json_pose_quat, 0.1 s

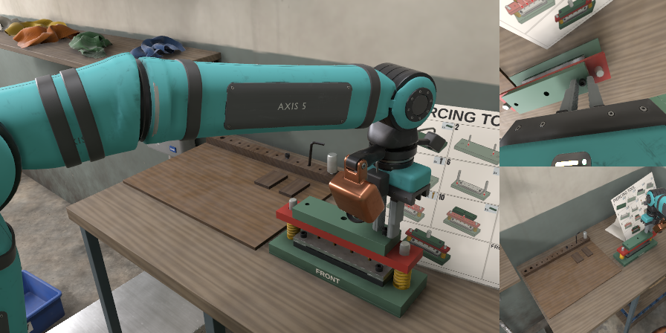R 547 -411 130, 0 0 -100, -46 -89 0, 18. Base. Camera -111 -486 572, 81 39 -45, 40 -91 -6
{"arm": {"position": [0.547, -0.411, 0.130], "rotation": [0.000, 0.971, -0.239, 0.002], "gripper": 0.018}, "base": [0.000, 0.000, 0.000]}

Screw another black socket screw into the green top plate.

{"arm": {"position": [0.548, -0.410, 0.129], "rotation": [0.000, 0.984, -0.179, 0.001]}}
